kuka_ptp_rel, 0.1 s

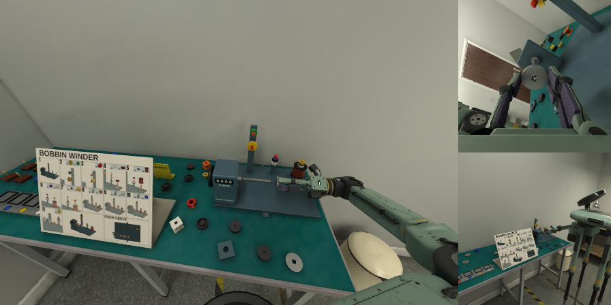R joints 75 99 -118 80 14 91 -54, 675 -128 116, -1 100 0, 47 0 -88, 48. Torso joints 607. Base. Camera 243 12 552, 80 11 -58, 14 -99 0

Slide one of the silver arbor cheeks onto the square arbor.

PTP_REL {A1 0.07, A2 0.05, A3 0.13, A4 0.60, A5 0.00, A6 -0.53, A7 -0.01}
GRIP(39.8)
